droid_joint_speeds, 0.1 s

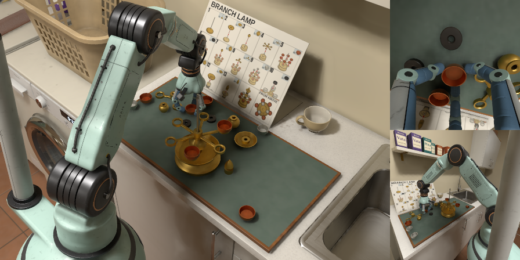R joints -17 33 93 -3 48 -64, 502 155 37, -1 0 -100, 13 99 0, 41, tips 0 -29 147, 23 14 146, -25 15 147. Torso joints 291. Base. Camera -315 -627 1014, 53 49 -69, 68 -73 0

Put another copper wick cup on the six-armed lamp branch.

[0.00, 0.00, 0.00, 0.00, 0.00, 0.00, 0.83, 0.000, 0.000, 0.000, 0.000, 0.000, 0.000, 0.000, 0.000, 0.000, 0.000, 0.000, 0.000, 0.00]
